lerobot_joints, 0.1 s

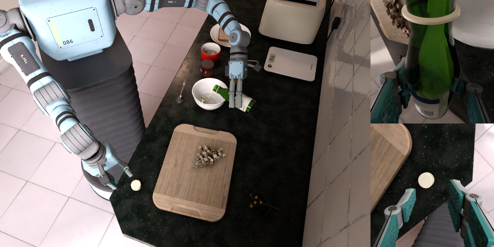R joints 66 -14 47 7 -105 -164, 557 -36 102, 9 25 -96, 0 -97 -25, 46. L joints -8 79 91 109 -39 -153, 454 444 98, 69 -34 -65, -38 60 -71, 52. Torso joints 388. Camera 993 -16 915, -53 25 -81, 42 91 0
{"right_j1.pos": 65.9, "right_j2.pos": -14.3, "right_j3.pos": 46.8, "right_j4.pos": 7.3, "right_j5.pos": -105.0, "right_j6.pos": -164.2, "right_grip.pos": 38, "left_j1.pos": -8.1, "left_j2.pos": 78.7, "left_j3.pos": 91.4, "left_j4.pos": 108.8, "left_j5.pos": -39.2, "left_j6.pos": -152.7, "left_grip.pos": 43, "t1.pos": 388.3}

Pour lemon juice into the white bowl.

{"right_j1.pos": 68.5, "right_j2.pos": -12.8, "right_j3.pos": 47.8, "right_j4.pos": 8.9, "right_j5.pos": -108.9, "right_j6.pos": -164.3, "right_grip.pos": 38, "left_j1.pos": -10.8, "left_j2.pos": 81.1, "left_j3.pos": 92.2, "left_j4.pos": 111.6, "left_j5.pos": -35.7, "left_j6.pos": -154.2, "left_grip.pos": 35, "t1.pos": 388.3}
